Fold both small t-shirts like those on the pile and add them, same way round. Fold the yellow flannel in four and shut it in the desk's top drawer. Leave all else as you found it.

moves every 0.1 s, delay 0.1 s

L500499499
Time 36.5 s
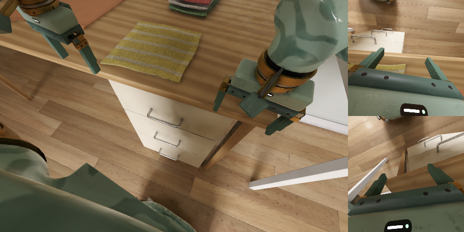C560 R542572292499600501413499549110e605529255 L441565330500600501413499549110e389490283 E530559

R500499499 E503490
R500499499 E511465
E520435
E527412
L500500500 E528410
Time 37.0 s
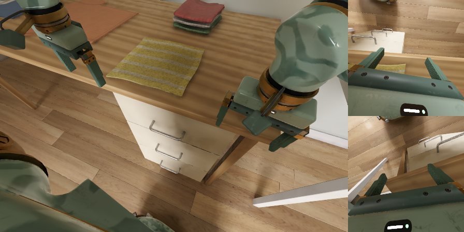C553 R544575289499600501415499552110e606531250 L445567330500600501415499552110e391492285 E532553

E522430
hold
hold
hold
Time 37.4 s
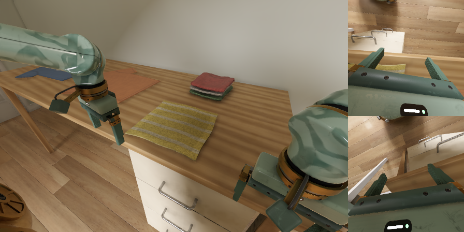C534 R550581281499600501421499561110e607538236 L455574332500600501421499561110e397499293 E538534

hold
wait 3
R499498499 L499498499
R499494499e499488497 L499494499e502491497
R499489499e498477494 L499489499e503482496
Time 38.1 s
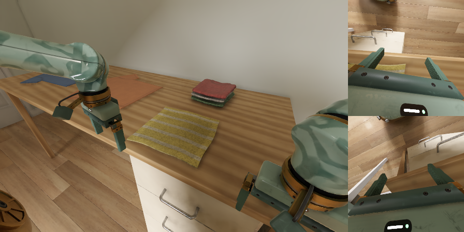C533 R550582280499600501421499561110e607538235 L456575332500600501421499561110e397499293 E538533

R500484499e496471492 L499484499501500500500e503477497
R500480499501500500500e495468491 L499481499e502475497
R499477499e494466491 L499477499e502474496
R499475499e493466491 L500474499e502474495
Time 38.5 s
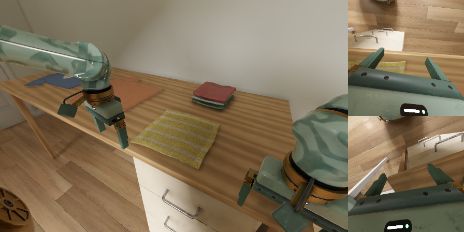C533 R552581283500600501421499561110e608532235 L458574334500600501421499561110e401496294 E538533

R500477500e493470492 L500476500e501476497
R500479500e493474493 L500479500e500478499
R499480499e493474493 L500480500e500478499
R499479499e493474493 L500479500501500499500e500478498
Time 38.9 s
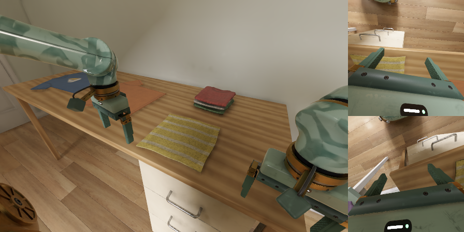C533 R555580287500600501421499561110e608528235 L461573338500600501421499561110e405495297 E538533

R500478499e493474493 L500479499e500478498
R500480499e493475493 L500480499e501478499
R500479500e493474494 L500479500500500500500e501477499
R500480500e493475494 L499479500e501479500
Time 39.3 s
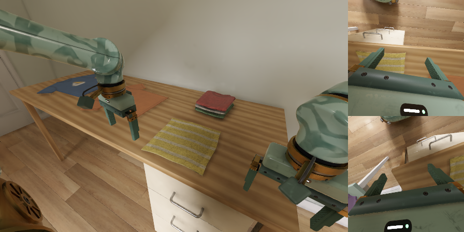C533 R558580290500600501421499561110e608525236 L464573342501600502421499561110e408493300 E538533

R500479500e493474494 L500478500e501478499
R500479500e493475494 L500479499e501479499
R500480499e493477495 L500480499e501479499
R500479499e493476495 L500480499e501479499
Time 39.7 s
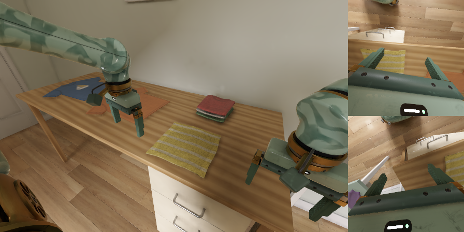C533 R561581294500600501421499561110e608524237 L467574346501600502421499561110e412494304 E538533

R500479500e493476495 L500480500e501479500
R499480500e493476496 L500479500e501479500
R499480500e493476496 L500479500e502478499
R500479500e493476496 L500479499500500500500e502478499
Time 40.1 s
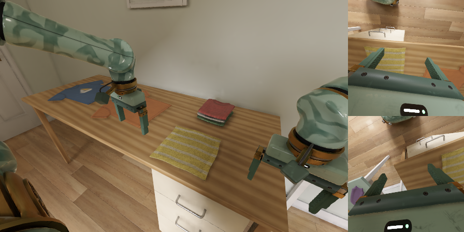C533 R564581298500600501421499561110e608523239 L469574350500600502421499561110e415494307 E538533

R501478499e494476495 L500478500e502478499
R500479499e494476496 L500479500e502479499
R500480500e494477497 L500480500e502480500
R500480500e493477497 L500480500500500500500e501480500
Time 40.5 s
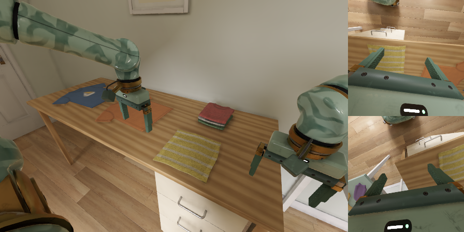C533 R566582301500600501421499561110e607521239 L472575352500600501421499561110e418493309 E538533

R500480500e493476497 L500479500e502479500
R500482500e494477497 L500481500e502479500
R500486500e494480498 L500486500500500500500e502481502
R500491500499500500500e496486499 L500491500e502488502
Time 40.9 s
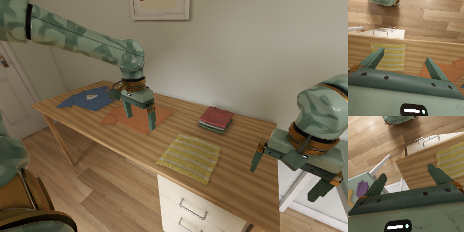C533 R569583304500600501421499561110e607521241 L474576356500600501421500561110e421494313 E538533

R500495500e498493499
Re499498500
L501498499500500500500
L500498499
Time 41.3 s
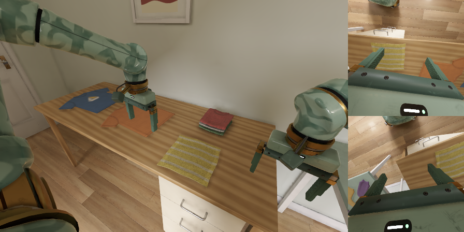C533 R570585305500600500421500561110e606521242 L475578357500600501421499561110e423495314 E538533

R500498499
hold
E509512
E527534
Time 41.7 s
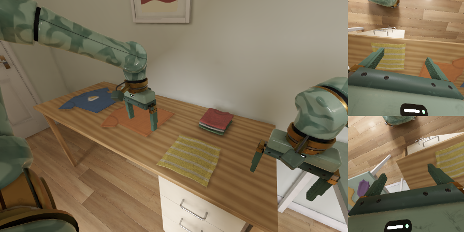C533 R570584305500600500421500561110e606521242 L475577357500600501421499561110e423495314 E538533

E544555
E548560
E535544
hold
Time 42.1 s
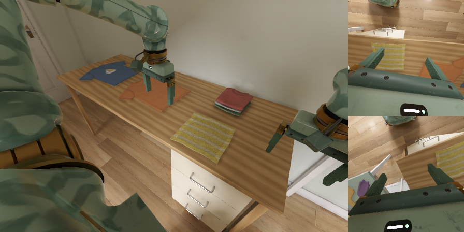C543 R580580297500600500430500572110e607517229 L494573362500600501430499572110e436491327 E546543

hold
hold
hold
hold
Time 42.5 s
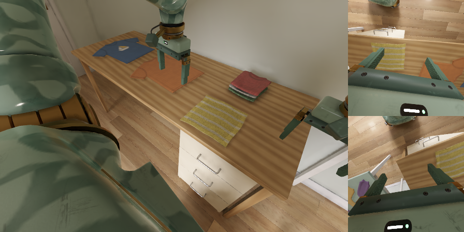C548 R584578293500600500435500576110e607515224 L503571363500600501435499576110e442489332 E550548

hold
E498501
E483506
E454517
E419529
E389540
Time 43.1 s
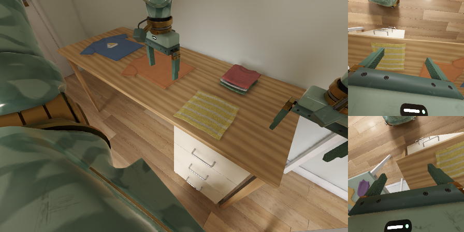C550 R577578301500600500428500569110e607514235 L489570363500600501428499569110e432488326 E544550

E371546
E369547
E384542
E413531
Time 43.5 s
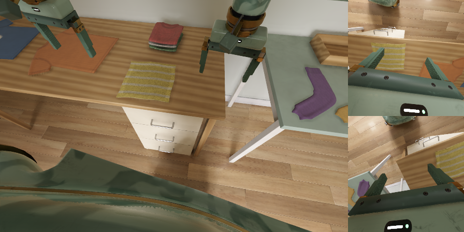C561 R532574331500600500403500523110e591511289 L424567339500600501403499523110e394485279 E514561

E449518
hold
hold
hold
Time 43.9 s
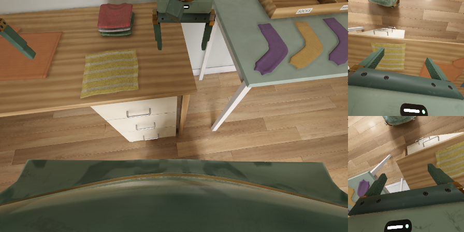C566 R508573336500600500400500500110e576510309 L402566319499600501400499500110e386483253 E500566

hold
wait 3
B501504500
B503509501
B505515502
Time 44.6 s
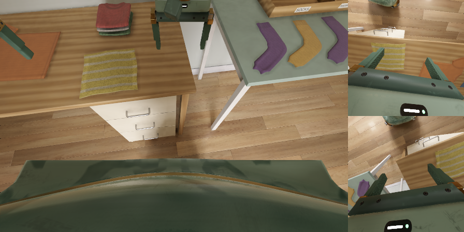C566 R508573336500600500400500499110e575510309 L401565319499600501400499499110e386483253 E500566

B506521503
B507527503
B509532503
B511537504
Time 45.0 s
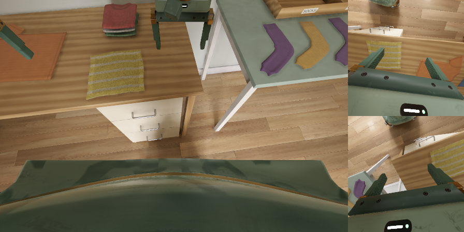C566 R508573336499600500400500499110e575510309 L401565319499600501400499499110e386483253 E500566

B512542505
B513546506
B515550506
B516554506
